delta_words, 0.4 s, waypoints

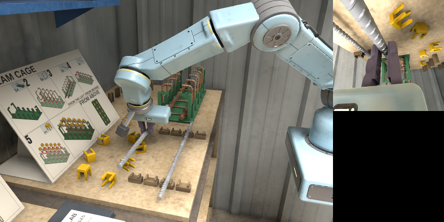R -60 365 721, 9 94 33, -96 0 27, 11. Base. Camera 468, 0 39 92, 100 0 0

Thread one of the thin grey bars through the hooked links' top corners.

R left 12 up 64 away 17 tipnear 3 tipleft 1 close 11
